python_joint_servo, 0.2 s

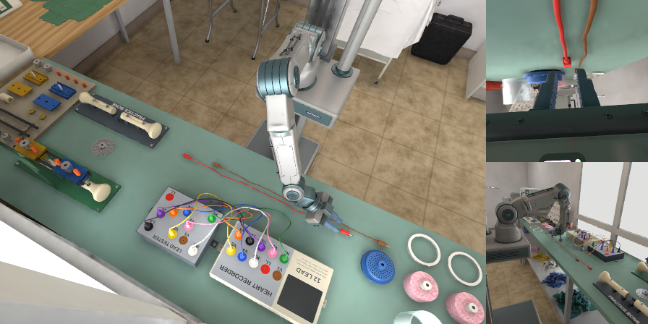R joints -4 66 25 100 82 34 22, 506 380 37, -5 84 -54, -100 -5 1, 25. Torso joints 564. Base. Camera 951 207 958, -46 -22 -86, -49 87 5
arm.servo_j([-0.062, 1.145, 0.437, 1.752, 1.439, 0.588, 0.382])
arm.gripper.move(0.025)
torso.move(0.564)
base.move(0.000, 0.000, 0.000)

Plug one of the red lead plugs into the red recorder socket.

arm.servo_j([-0.093, 1.179, 0.449, 1.715, 1.459, 0.566, 0.376])
